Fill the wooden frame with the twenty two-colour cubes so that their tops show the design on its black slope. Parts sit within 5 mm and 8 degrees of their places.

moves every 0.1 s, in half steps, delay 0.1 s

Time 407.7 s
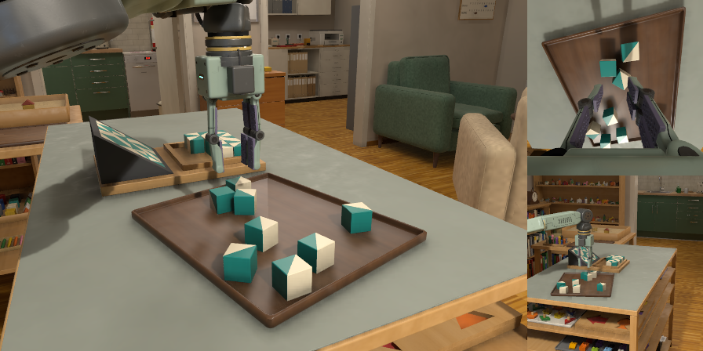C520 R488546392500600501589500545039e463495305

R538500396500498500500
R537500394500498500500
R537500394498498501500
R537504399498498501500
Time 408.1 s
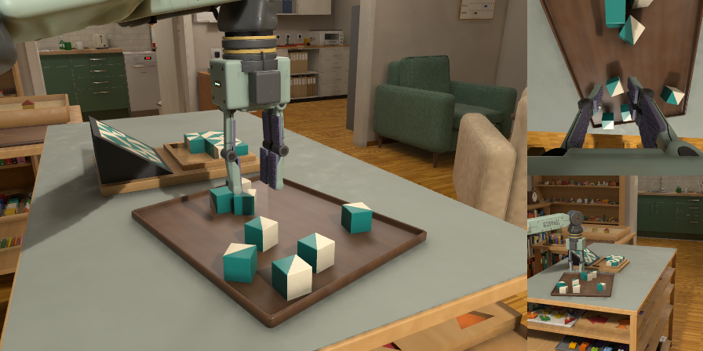C520 R497546367500600501588500547039e454498291

R534516402
R532528408500498500500
R527530423
R521526438497498499500
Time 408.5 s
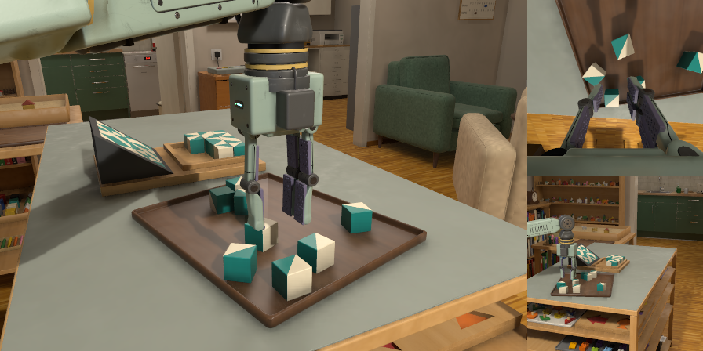C520 R503550351500600501588500548039e447503281

R514516461
R509510474
R505506487500500500500
hold
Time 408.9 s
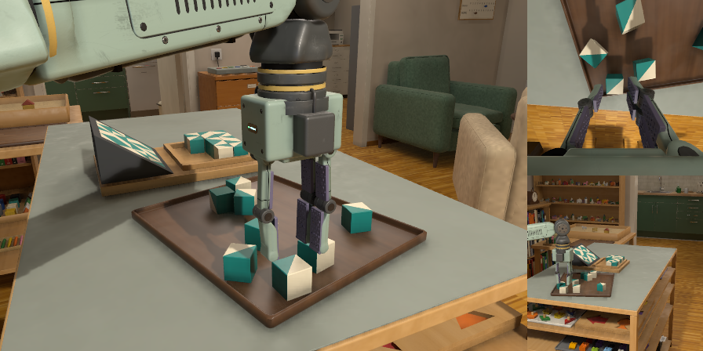C520 R505553345500600500588500548039e444505279

hold
hold
R499514503
R499526503
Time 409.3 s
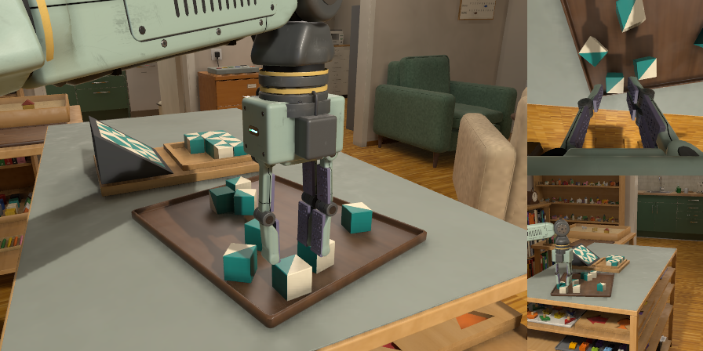C520 R505555345500600500588500548039e444505279

R500526500
R502514499
R500506500
hold
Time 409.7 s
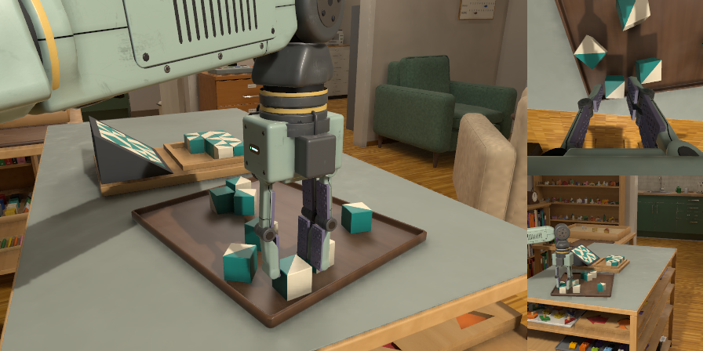C520 R505558345500600500588500548039e445507278

hold
R500500500500500500490
hold
hold
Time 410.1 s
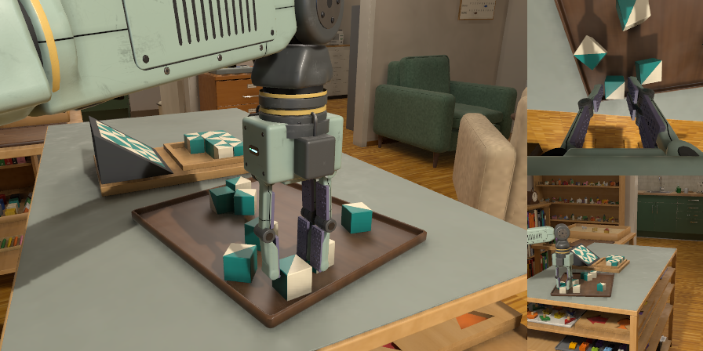C520 R505558345500600500588500548034e445507278

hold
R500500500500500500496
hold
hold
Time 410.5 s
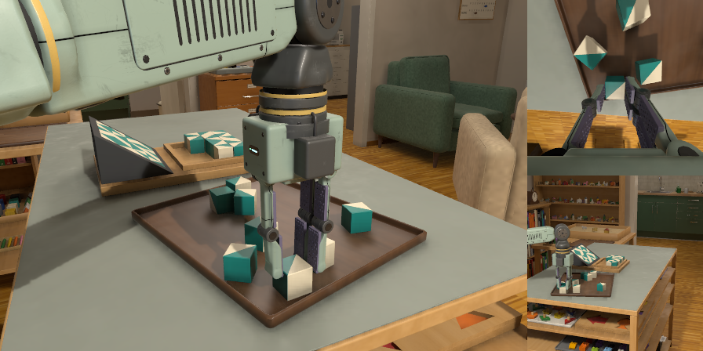C520 R505558345500600500588500548031e445507278

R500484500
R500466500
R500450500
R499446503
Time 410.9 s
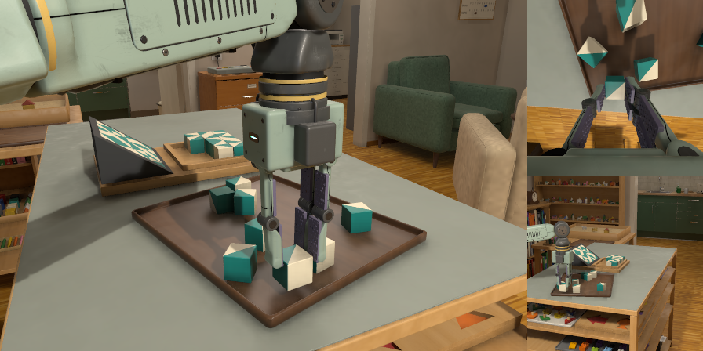C520 R505550345500600500588500548032e444504279

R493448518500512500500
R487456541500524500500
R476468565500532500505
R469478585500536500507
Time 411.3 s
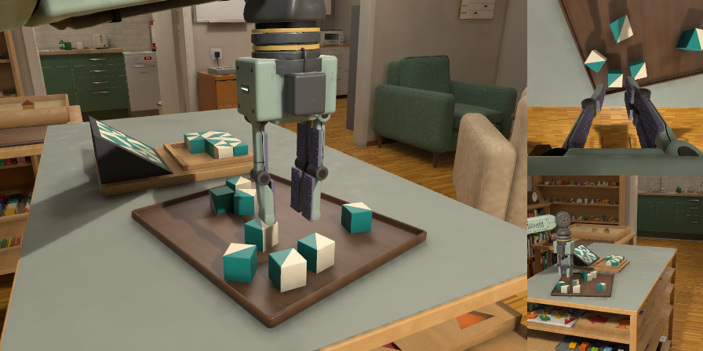C520 R501542355500600500595500532027e447498283

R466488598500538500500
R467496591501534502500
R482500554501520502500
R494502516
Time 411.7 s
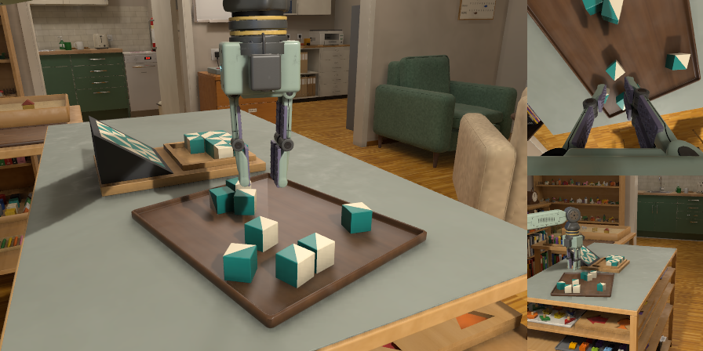C520 R496541370500600500599500514029e453492292

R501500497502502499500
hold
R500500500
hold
